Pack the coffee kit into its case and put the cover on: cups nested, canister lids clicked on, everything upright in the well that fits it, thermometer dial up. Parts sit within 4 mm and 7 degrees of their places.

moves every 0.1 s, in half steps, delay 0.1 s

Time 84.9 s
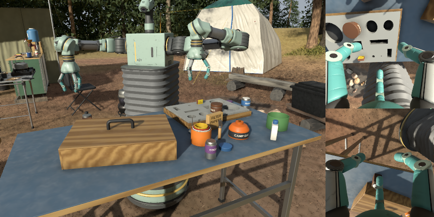C518 R373568556500600500599500517070t500457646i537522647m463521647e342512620 L541551542500600500438500421085t500551647i544474646m456475647e603510570

R498498504
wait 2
R498498504
hold
L500498503
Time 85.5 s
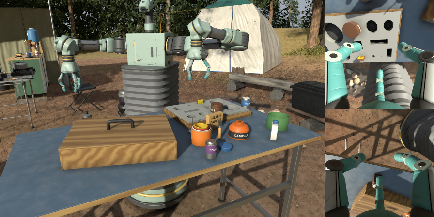C518 R373568556500600500599500517070t500457646i537522647m463521647e342512620 L541551542500600500438500421085t500551647i544474646m456475647e603510570

hold
B500500503
B500500510
B500500518
B500500527
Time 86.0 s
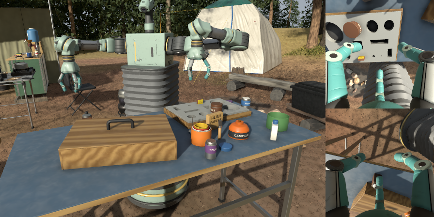C518 R374568555500600500598500518070t500457646i537522647m463521647e343512617 L543551543500600500440500420085t500551647i544474646m456475647e605510573

B500500535
B499500542
B499500549
B499500556
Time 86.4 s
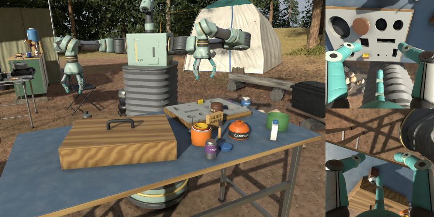C518 R384569544500600500596500528070t500457646i537522647m463521647e347512602 L553551550500600500448500415085t500551647i544474646m456475647e613510588

B500500563
B500501569
B500501574
B499500578
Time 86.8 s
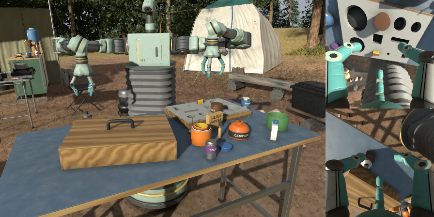C518 R404568529500600500589500545070t500457646i537522647m463521647e359512578 L570551565501600500464500407085t500551647i544474646m456475647e622510614

B499500582
R498496504 B499500585
B499501588
B499500589
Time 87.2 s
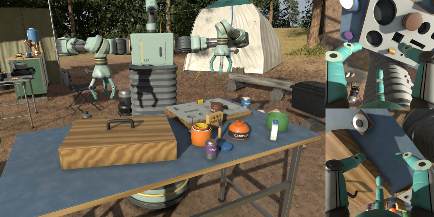C518 R430568517500600500578500562070t500457646i537522647m463521647e373512558 L585551585500600500484500401085t500551647i544474646m456475647e626510640

B499500590
B499500590
B499501590
B499501588
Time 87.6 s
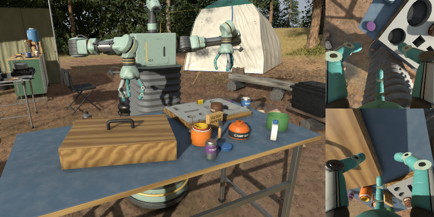C518 R465568509500600500560500580070t500457646i537522647m463521647e399512534 L597551614500600500509500400085t500551647i544474646m456475647e623510677

B499500586
B499500582
B500500579
B500500574
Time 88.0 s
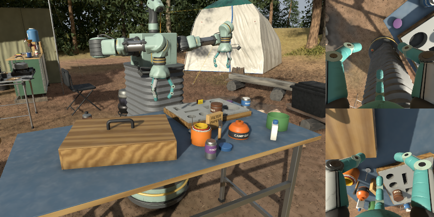C518 R499568510500600500539500592070t500457646i537522647m463521647e429512519 L602551644500600500533500406085t500551647i544474646m456475647e612510711

B499500569
B499500563
B500500557
B500500550
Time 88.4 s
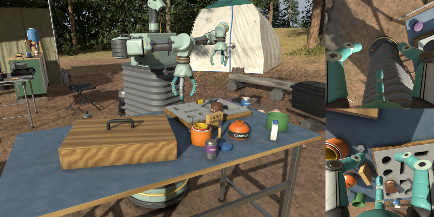C518 R528568518500600500518500598070t500457646i537522647m463521647e461512511 L600551671500600500553500415085t500551647i544474646m456475647e593510741

B499501543
B499501536
B500500528
B500500519
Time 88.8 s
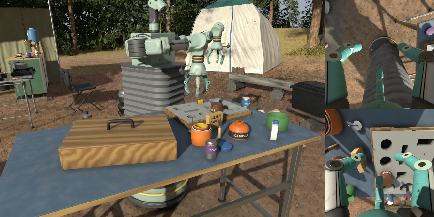C518 R542568524500600500508500600070t500457646i537522647m463521647e473512510 L597551684500600500561500421085t500551647i544474646m456475647e585510751

B500500511
B500500506
B501499511
B502498524
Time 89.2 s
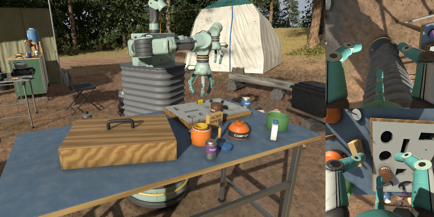C518 R547568527500600500504500600070t500457646i537522647m463521647e480512509 L596551689500600500565500424085t500551647i544474646m456475647e580510756

B502498539
B503497552
B503497563
B504496572
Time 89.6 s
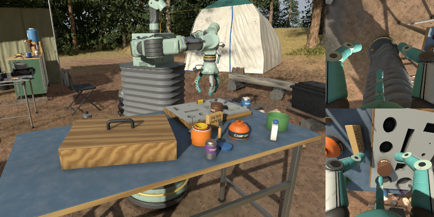C518 R561568534500600500492500600070t500457646i537522647m463521647e499512509 L591551700500600500573500432085t500551647i544474646m456475647e565510767

B504496577
B505496580
B505496580
B505496577
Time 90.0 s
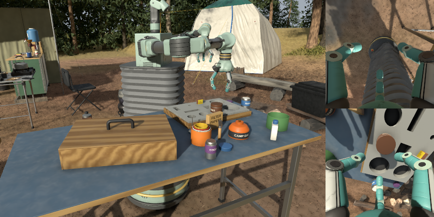C518 R585568552500600500471500596070t500457646i537522647m463521647e530512515 L578551721500600500586500449085t500551647i544474646m456475647e538510780

B504496571
B503497563
B503497552
B502498540
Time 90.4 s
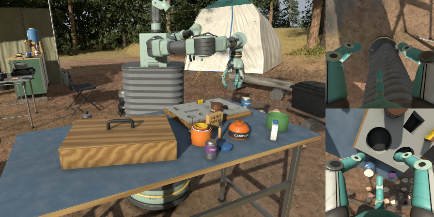C518 R602568572500600500453500588070t500457646i537522647m463521647e554512524 L563551737500600500594500467085t500551647i544474646m456475647e514510787

B501499526
hold
hold
hold
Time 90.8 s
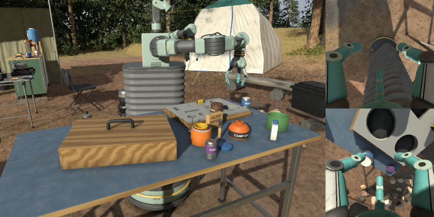C518 R607568580500600500447500585070t500457646i537522647m463521647e560512527 L557551741500600500596500473085t500551647i544474646m456475647e507510788

hold
hold
hold
R486500472
